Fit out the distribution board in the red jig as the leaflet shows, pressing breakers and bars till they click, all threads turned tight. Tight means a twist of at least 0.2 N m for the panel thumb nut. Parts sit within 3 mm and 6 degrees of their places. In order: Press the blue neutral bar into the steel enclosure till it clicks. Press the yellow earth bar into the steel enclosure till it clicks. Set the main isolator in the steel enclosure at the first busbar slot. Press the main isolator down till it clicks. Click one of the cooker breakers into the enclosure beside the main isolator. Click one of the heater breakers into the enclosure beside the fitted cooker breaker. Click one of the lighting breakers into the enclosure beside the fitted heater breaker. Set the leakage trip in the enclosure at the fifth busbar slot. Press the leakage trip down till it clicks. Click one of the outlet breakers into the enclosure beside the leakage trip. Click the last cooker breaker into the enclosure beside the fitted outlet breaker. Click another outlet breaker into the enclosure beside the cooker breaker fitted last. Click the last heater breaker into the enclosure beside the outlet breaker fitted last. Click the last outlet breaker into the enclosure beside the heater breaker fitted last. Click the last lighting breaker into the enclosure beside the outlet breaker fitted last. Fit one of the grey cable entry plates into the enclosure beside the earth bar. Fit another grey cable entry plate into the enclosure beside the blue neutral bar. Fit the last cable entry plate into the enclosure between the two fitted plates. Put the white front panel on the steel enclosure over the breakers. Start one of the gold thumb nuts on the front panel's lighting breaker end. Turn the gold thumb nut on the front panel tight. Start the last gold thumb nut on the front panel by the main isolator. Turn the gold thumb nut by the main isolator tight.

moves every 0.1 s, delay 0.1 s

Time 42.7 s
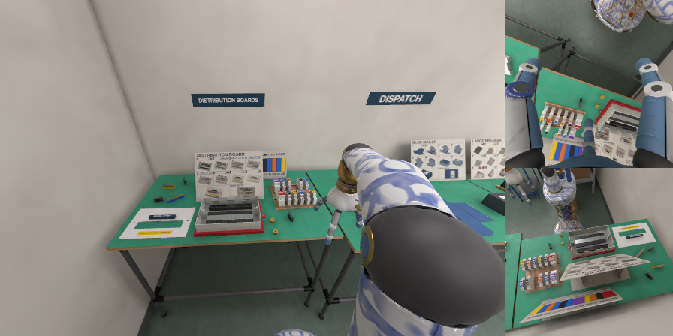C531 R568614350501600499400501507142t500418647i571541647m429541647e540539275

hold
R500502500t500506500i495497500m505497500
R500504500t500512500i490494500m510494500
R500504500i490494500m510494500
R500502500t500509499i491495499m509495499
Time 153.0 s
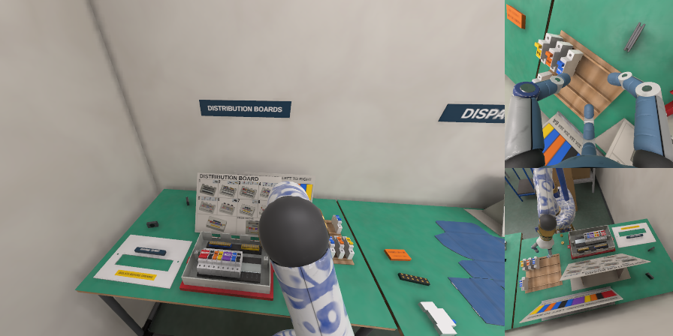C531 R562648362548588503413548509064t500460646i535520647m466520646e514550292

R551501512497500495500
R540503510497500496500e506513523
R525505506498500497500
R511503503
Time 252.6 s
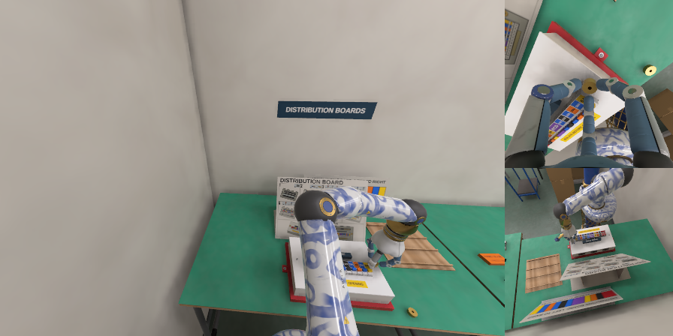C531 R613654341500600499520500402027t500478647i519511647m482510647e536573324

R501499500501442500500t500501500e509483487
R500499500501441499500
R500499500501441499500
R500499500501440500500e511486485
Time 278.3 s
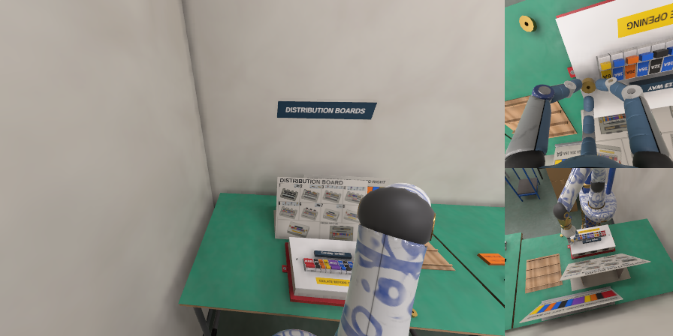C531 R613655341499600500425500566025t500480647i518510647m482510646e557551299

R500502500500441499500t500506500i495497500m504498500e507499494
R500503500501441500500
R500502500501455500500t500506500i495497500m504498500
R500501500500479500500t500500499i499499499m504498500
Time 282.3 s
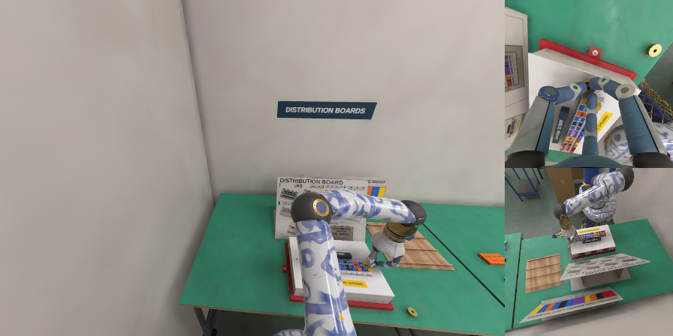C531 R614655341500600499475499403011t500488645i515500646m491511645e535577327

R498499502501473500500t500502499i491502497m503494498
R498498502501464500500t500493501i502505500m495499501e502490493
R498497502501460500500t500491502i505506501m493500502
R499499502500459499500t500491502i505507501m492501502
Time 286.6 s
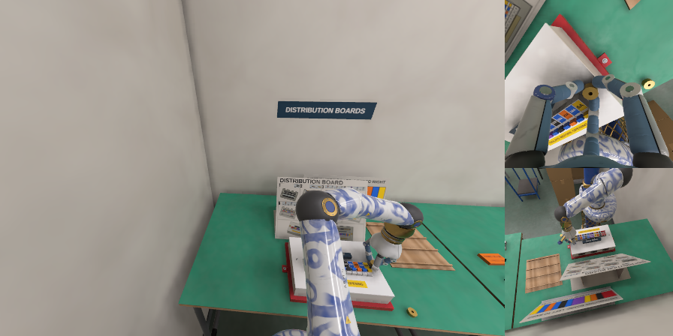C531 R614658342500600500526500403023t500482646i520503646m488517646e537573324

R499486499m494499501
R501478496500497500500t500497500i502502500m492499501
R510483484500487500500t500494500i502505500m494498500e507489492
R519495472500477499500t500494501i502506501m496498500e515488491
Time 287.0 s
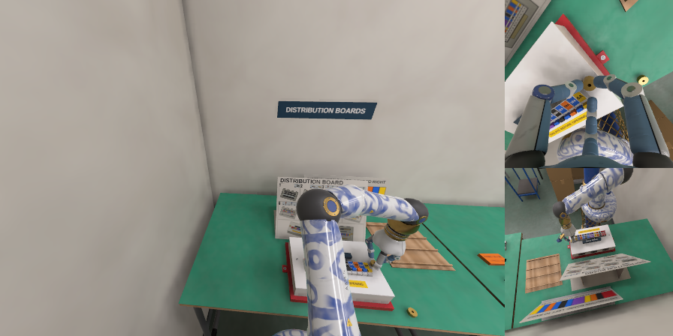C531 R614652341500600500530500405028t500480646i521505646m482516647e537570322

R523506464501472499500i501506501m498497500e522488489
R523514462501470499500
R523517462500468499500i500502500
R523518463500469499500i500501500
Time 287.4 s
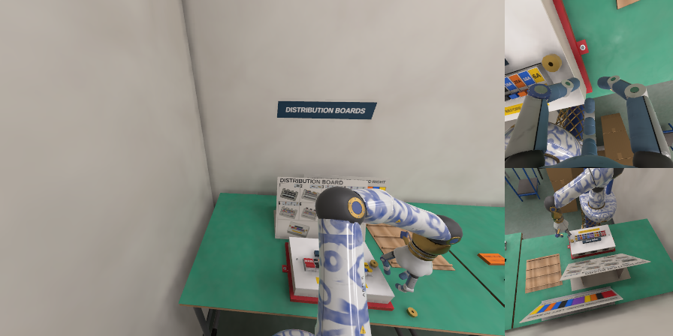C531 R624656325500600501567500426034t500476647i522511647m479514647e546565318

R522521464500471499500m500499500
R519523470500475499500
R510524483499485499500
R503521495
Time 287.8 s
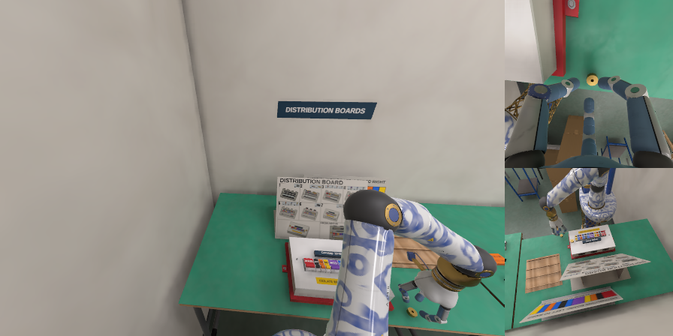C531 R633665311500600500591500458033t500476647i522512647m479513647e560564313

R500512500
hold
hold
hold
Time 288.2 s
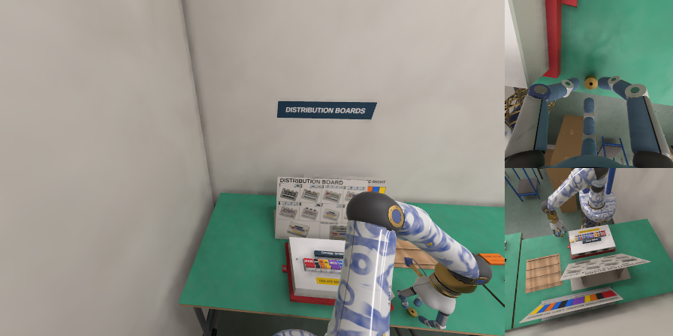C531 R633670310500600500591500460033t500476647i522512647m479513647e562566314

R502506501501499500500
R504511501e506508505
R503513500
R501511500t500503500i497499500m502498500
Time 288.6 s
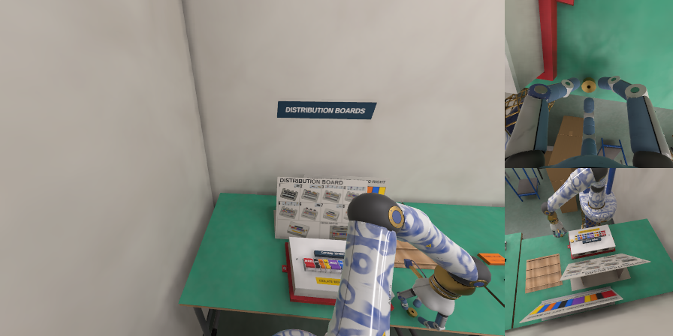C531 R634673311500600500592500460033t500476647i522512647m479513647e564567315

R500507500t500509500i492496500m507496500
R500502500t500502499i497499499m502499499
Rt500506498i492496497m508496497
Rt500504500i497498500m503498500
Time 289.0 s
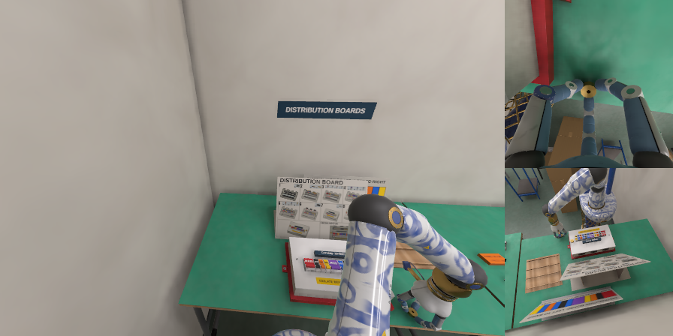C531 R634676311500600500592500460024t500480646i517510646m482510646e565569316

Rt500503501
Rt500501499i498499499m502498499
Rt500505497i491495495m509495495
Rt500510494i486492491m514492491
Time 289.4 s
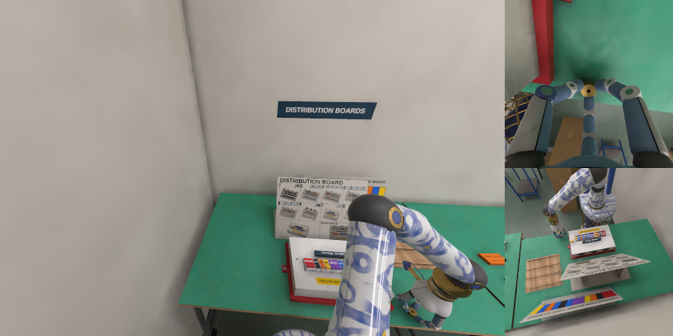C531 R634675311500600501592500460021t500482647i516509647m484509647e565569316

hold
R500498500i488493493m512493493
R500488500m511493494
R500476499
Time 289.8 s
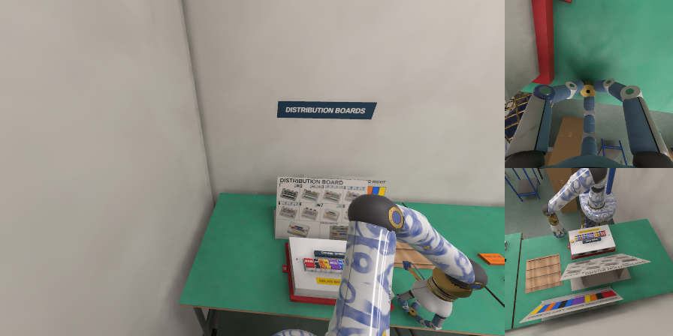C531 R634675311500600501592500460018t500482646i514508645m485509645e565569316

R499469499
R498466500500498500500
R494466502500491500500
R489469504499483500500
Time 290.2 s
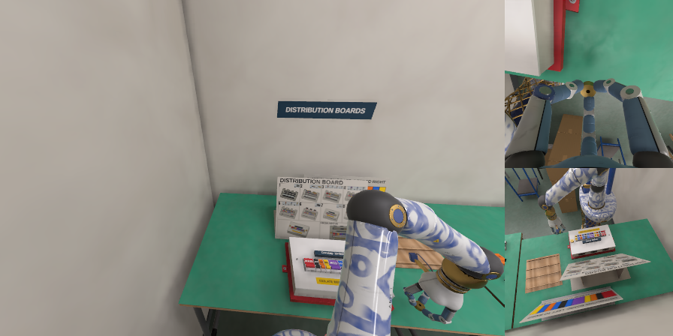C531 R633661311501600501593500463018t500482646i514508645m485509645e561563312

R483479507499475500500e483484488
R478491509500469500500e484486488
R477497509500467500500
R477499509500466500500
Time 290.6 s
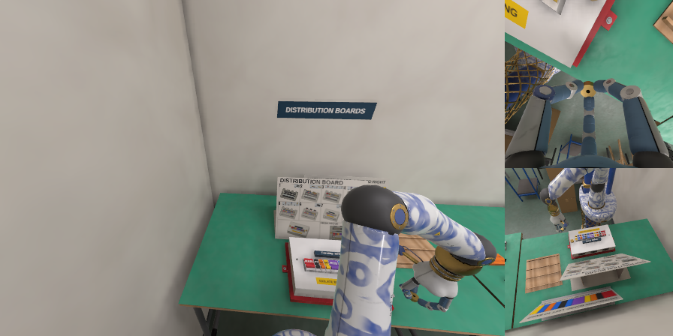C531 R625654314501600500600499502018t500482646i514508645m485509645e553555306

R477499509500466500500
R477498509500467500500
R476498510500466500500
R477499510500466500500
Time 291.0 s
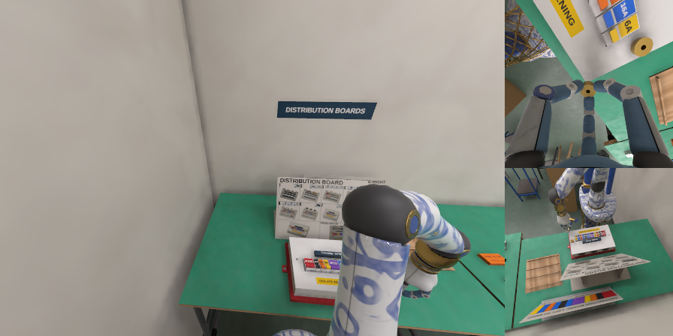C531 R615653318500600501586499551018t500482646i514508645m485509645e548549298

R477498509500466500500
R477498509500466500500e492492485
R477498509500466500500
R476498509500466500500i489493494m510492494
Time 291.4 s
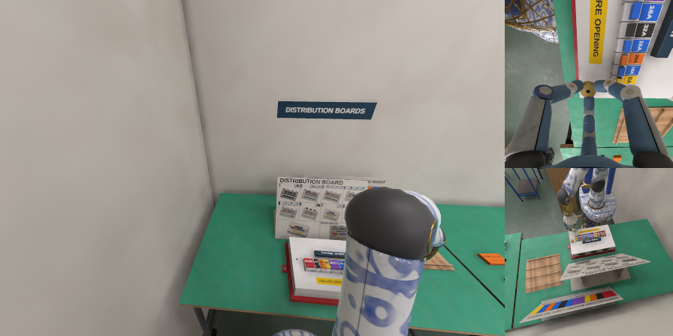C531 R605652322500600500549500587018t500482646i514508645m485509645e545545291

R477498509500466500500
R477499509500467500500
R477499510500467500500
R477498509500466500500
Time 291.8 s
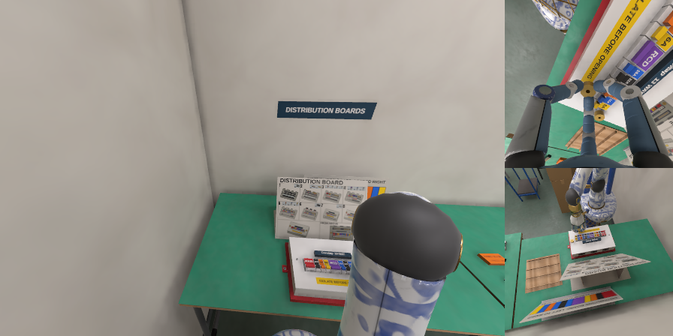C531 R595652326500600500499500600019t500482646i514508645m485508645e543542284

R477498509500466500500
R477498509501466500500
R477498509501466500500
R477498509500467500500
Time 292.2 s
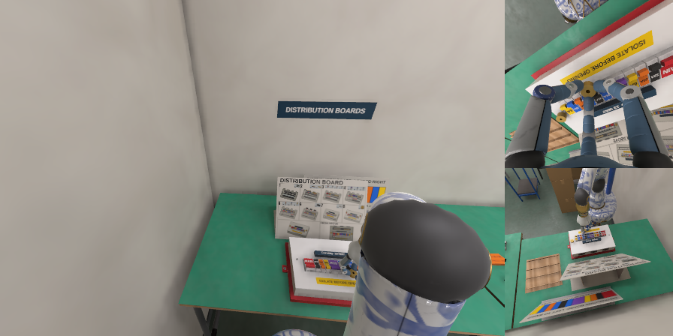C531 R585651330500600501449499586019t500482646i514508645m485508645e543540279

R477498510500467500500
R477498509500466500500
R476498509500466500500
R477498509500466500500
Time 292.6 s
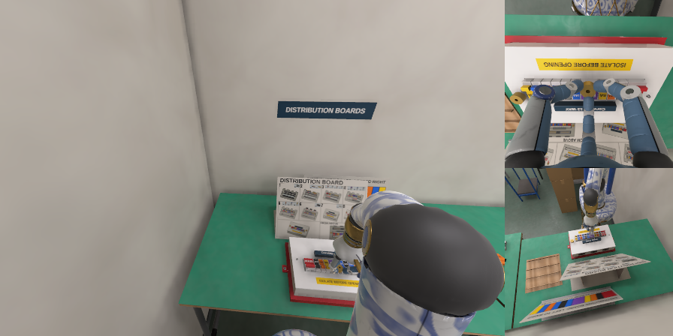C531 R574651334500600500413500550019t500482646i514508645m485508645e542540276

R477498509501466500500
R477498509501467500500
R477498509500466500500
R477499510500466500500
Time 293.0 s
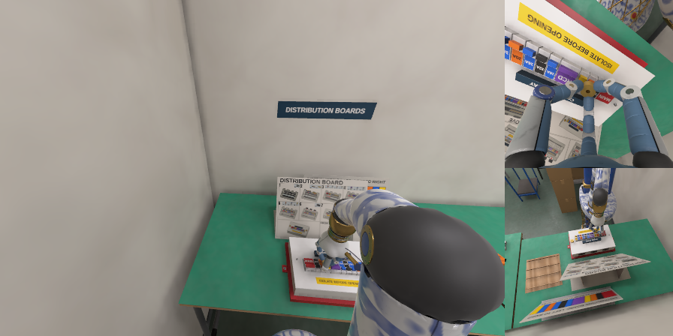C531 R564650338500600500400500500019t500482646i514508645m485508645e540539275

R477499509500466500500
R478498509501466500500
R478498509501467500500
R477498509500466500500
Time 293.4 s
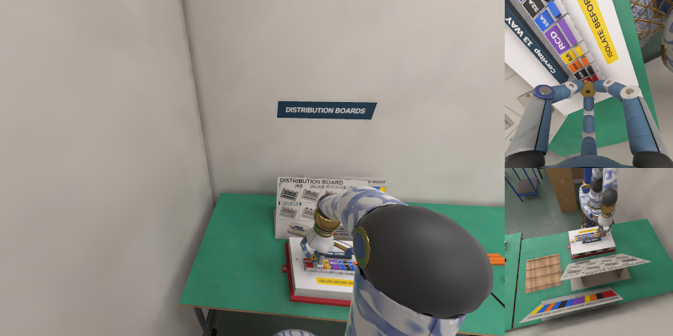C531 R554650342500600501413500451019t500482646i514508645m485508645e539539276

R477498509500466500500
R478499509501468500500
R484503507501476500500t500510495i490492494
R490507504500485500500e493502507
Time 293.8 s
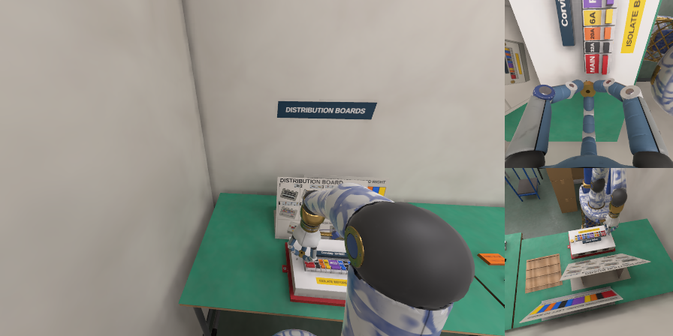C531 R544649346500600501446500416019t500482646i514508645m485508645e538540278

R495506502500493500500
hold
R501500499
hold
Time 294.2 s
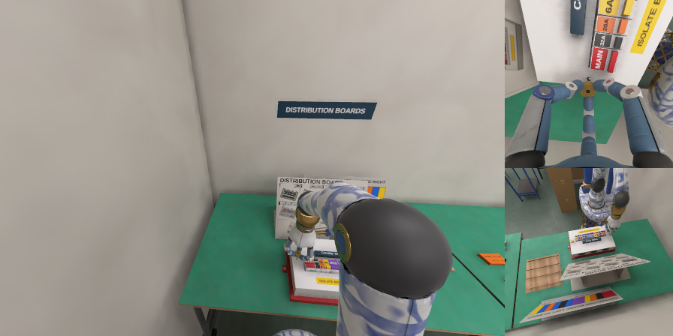C531 R542651347500600500455501411019t500482646i515508645m485508645e536541280

hold
hold
R500505500500500499500t500511495i488492494m511492494
R501509500500500498500
R501508500500500498500
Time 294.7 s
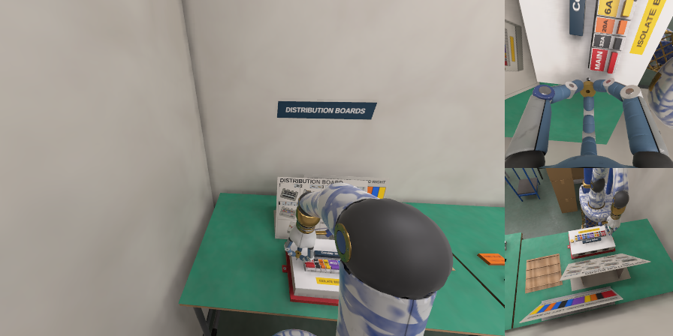C531 R543652346501600501455501411019t500482646i515508645m485508645e535541280

R500505499
R500504500
R500504500
R500504500
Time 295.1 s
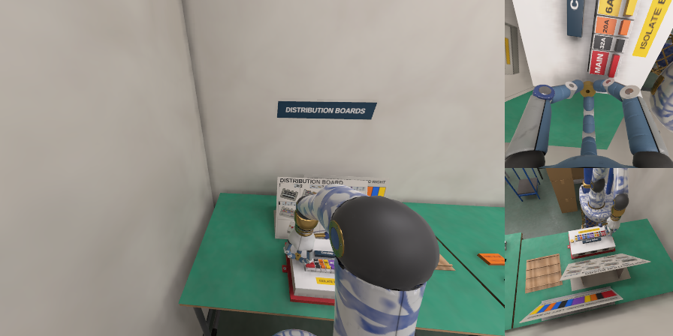C531 R543655346502600501455502411019t500482646i515508646m485508645e535541282

R500503499
R500501500
R500499500500504500500
R500499500500524500500
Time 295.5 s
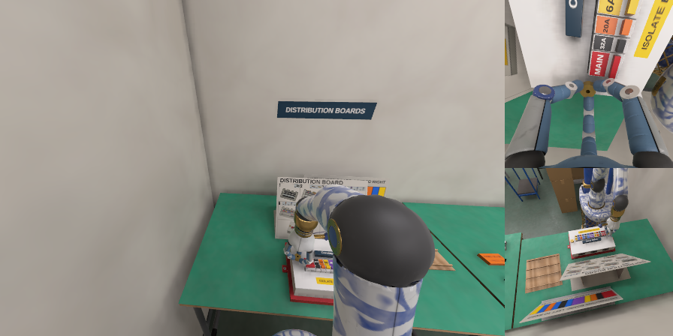C531 R543656346502600501455502411019t500482646i515508646m485508645e535542282

R500499500500542500500t500509496i491494495m509494496
R500498500499531500500t500503499i497498499m503498499
R500497500500511501500t500499500i501500500m499500500
R500494501500494501500
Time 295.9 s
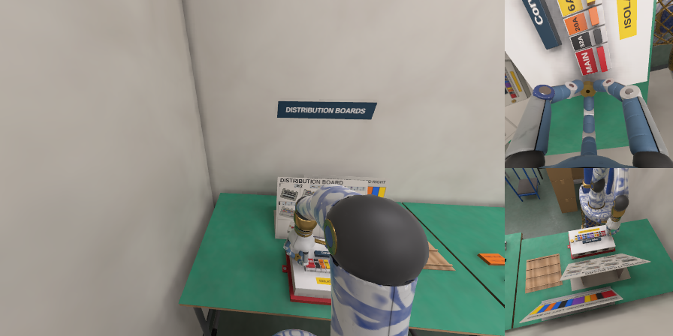C531 R543656346503600499422502437019t500482646i515508646m484509646e534542283

R501491501501485502500i499500499m500499499
R501495501501481502500
R500500500500480500500t500501501i499500501m501500501
R500503500500481499500t500503501i498499501m502499501
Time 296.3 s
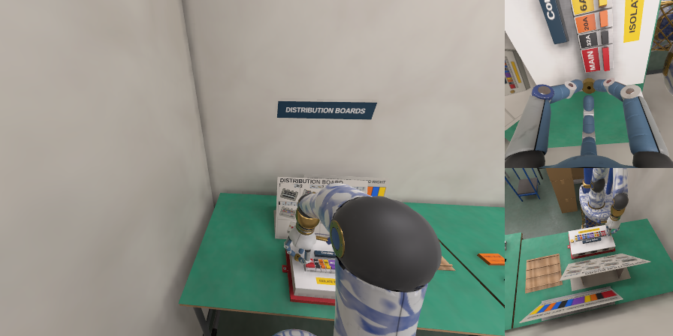C531 R543654347500600500434500425020t500481646i515508645m484509645e535541281

R500503500500483500500i497499501
R500501500500489500500t500505500i496498500m503498500
R500501500500496500500t500503498i497498498m503499498
Rt500505497i494496496m507497496
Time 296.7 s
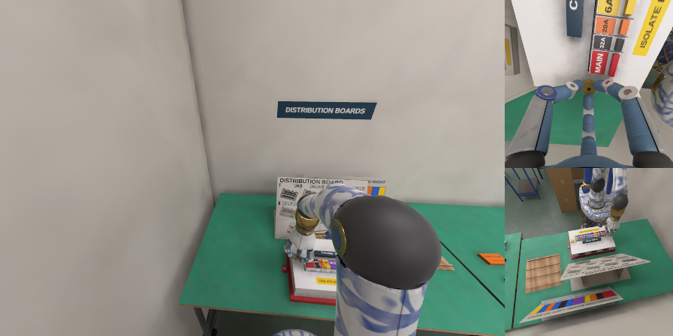C531 R543655347501600500454500411017t500483647i514508647m485508647e535541282

R500501500
R500501500500505500500m506498498
R500501500500525500500i495497498
R500501500500548501500t500503499i494497498m506497498
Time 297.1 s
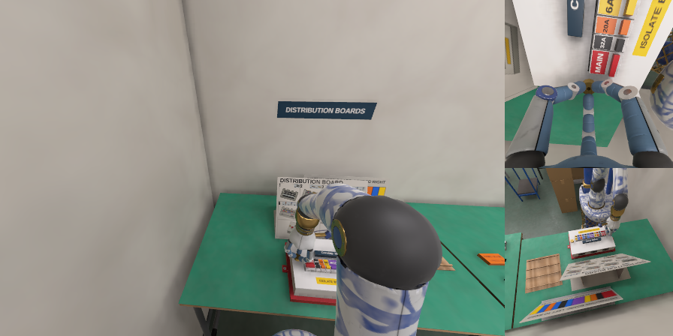C531 R543654347501600500453500412012t500486645i512507645m487507645e536541282

R500502500500559501500t500503499i492497497m506496497
R500502500500561500500t500504499i491497496m507496496e491502503
R500502501499561500500t500504498i490496495m508495495
R500502500499561501500t500505498i489496495m509494495
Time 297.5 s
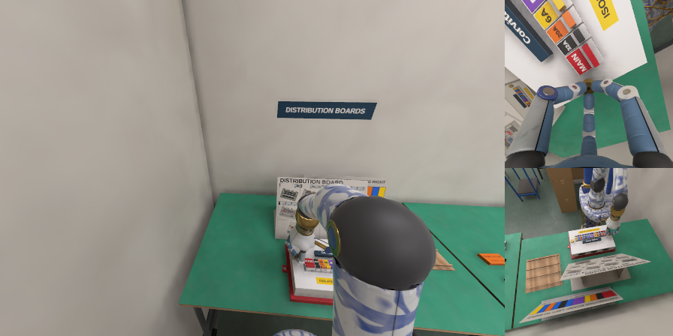C531 R543654347501600500404501471011t500488644i512505645m488507645e533541282

R500502500500560501500t500506497i488495493m510494494
R500502500500561500500t500507497i487494493m511493493e490502502
R500503500499561500500t500507496i486494492m512492492
R500503500499560501500
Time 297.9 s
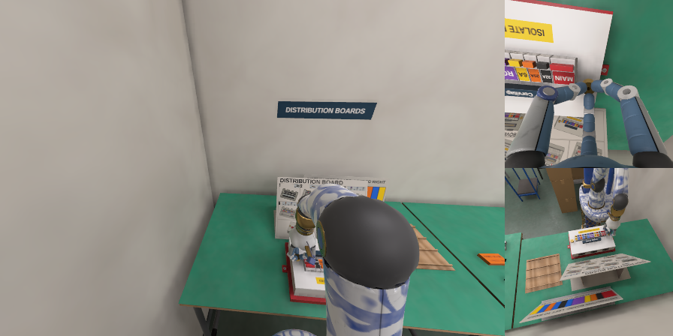C531 R543654347501600500418500557011t500488644i513505645m488507645e530542282

R500503499500560501500e488503502
R499503499500561500500
R499503499499561500500
R499503499499560501500
